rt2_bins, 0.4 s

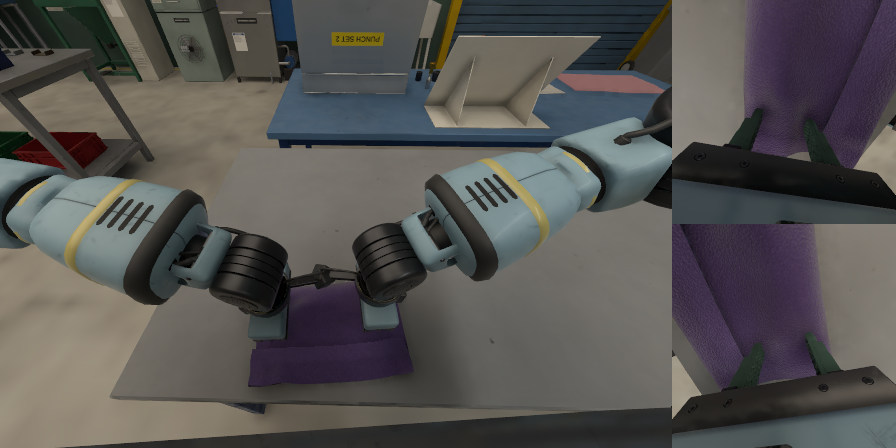R 389 -75 26, 14 0 -99, 99 1 14, 58. L 384 86 24, 15 0 -99, -99 1 -15, 57. Base. Head -3 48. Camera 204 -4 476, 67 -3 -74, -5 -100 0

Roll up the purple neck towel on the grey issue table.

0 128 128 125 128 128 128 121 128 128 126 128 128 128 122 128 128 128 128 128
